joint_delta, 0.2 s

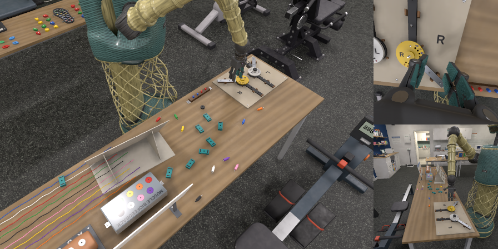R joints 129 8 17 110 -41 -28 90, 685 -125 109, -1 0 -100, -73 -69 0, 46. Torso joints 688. Base. Camera 605 -1424 1232, -11 60 -79, 98 19 0

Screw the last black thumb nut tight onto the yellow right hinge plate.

B500500499
